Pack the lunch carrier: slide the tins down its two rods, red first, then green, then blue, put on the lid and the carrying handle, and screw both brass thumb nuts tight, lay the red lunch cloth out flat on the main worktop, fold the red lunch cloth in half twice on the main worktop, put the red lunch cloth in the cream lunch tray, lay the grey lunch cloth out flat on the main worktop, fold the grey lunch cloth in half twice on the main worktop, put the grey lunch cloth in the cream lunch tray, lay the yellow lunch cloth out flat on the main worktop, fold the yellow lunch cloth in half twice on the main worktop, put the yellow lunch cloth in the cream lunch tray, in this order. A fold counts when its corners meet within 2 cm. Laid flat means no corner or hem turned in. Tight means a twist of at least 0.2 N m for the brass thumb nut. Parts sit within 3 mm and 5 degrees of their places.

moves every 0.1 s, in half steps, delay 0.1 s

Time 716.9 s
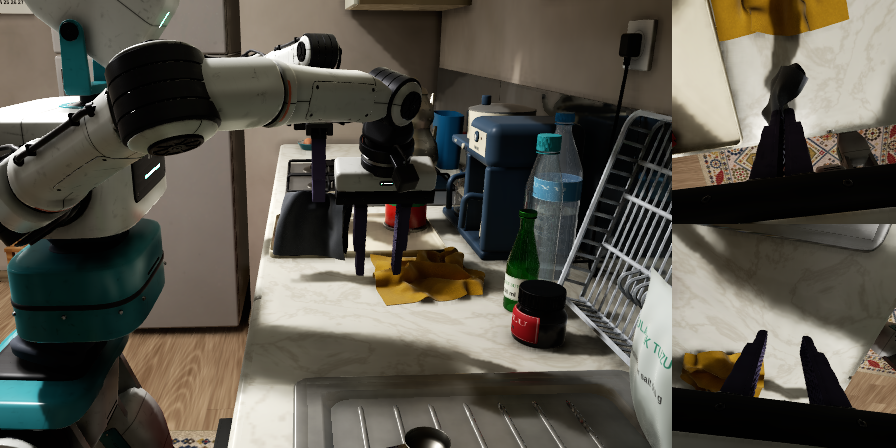C518 R516588457498595531400500494041e463520384 L492581525500600497506497400003e455527592

R500500490 L498506452496500499500
R502500491 L498508452494500501500
R501500493 L499508453494500501500
R501500493 L499508453496500499500
R499500492 L501508452496500499500
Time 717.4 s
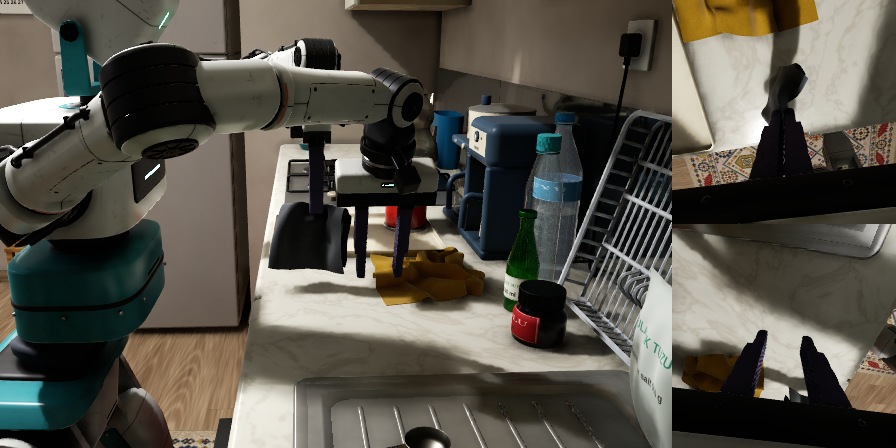C518 R516588455498595531400500494041e462521382 L491583512500600493506493400003e460526585

R499500492 L502508450496500499500e516494467
R501500493 L501508452496500499500
R501500496 L500506462
R500500497 L501506473497500500500
L501504486
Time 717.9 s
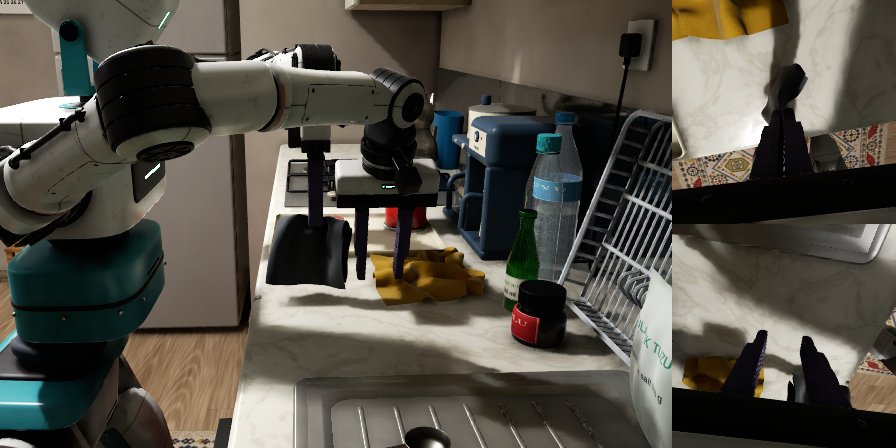C518 R516588453498595531400500494041e461521381 L491585500500600490506490401003e464526577

L501500496
R500500500 L500500500498500499500
L500500500
hold
hold
